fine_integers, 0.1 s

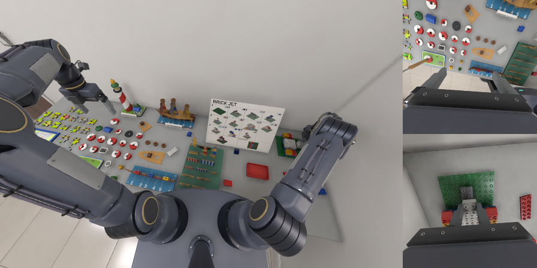R 508 -601 74, 0 0 -100, -99 13 0, 31. L 416 454 398, 0 0 -100, 0 -100 0, 110. Base. Camera 45 3 806, 56 3 -83, 6 -100 0
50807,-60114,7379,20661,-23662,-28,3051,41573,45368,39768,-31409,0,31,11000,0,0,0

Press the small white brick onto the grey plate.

50812,-60119,6804,20657,-23668,21,2,41553,45366,39775,-31413,0,41,11000,11,22,2
